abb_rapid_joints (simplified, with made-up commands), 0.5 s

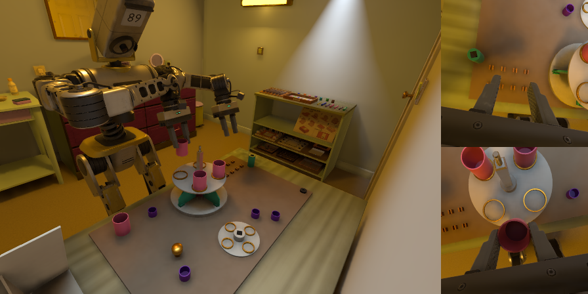R joints 94 10 -87 114 76 -98 -73, 364 26 199, 34 -3 -94, -7 -100 0, 43. L joints 65 67 -58 128 69 -86 -132, 428 249 192, 42 -6 -91, -15 -99 0, 42. Torso joints 389. Base. Camera 883 -454 547, -52 72 -46, 79 61 6
T_ROB_R: MoveAbsJ [93.6,9.5,-86.6,113.9,75.8,-98.5,-73.4], v10, fine, tool0;
T_ROB_R: g_MoveTo 43.0;
T_ROB_L: MoveAbsJ [65.3,66.8,-57.7,127.6,69.5,-86.4,-132.4], v10, fine, tool0;
T_ROB_L: g_MoveTo 42.0;
Set_torso [388.8];
Set_base [0.0,0.0,0.0];

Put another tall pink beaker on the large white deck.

T_ROB_R: MoveAbsJ [92.5,2.7,-90.4,97.5,72.6,-92.3,-81.8], v150, fine, tool0;
T_ROB_R: g_MoveTo 39.1;
T_ROB_L: MoveAbsJ [65.7,66.8,-57.4,127.6,70.0,-86.8,-132.4], v10, fine, tool0;
Set_torso [385.5];
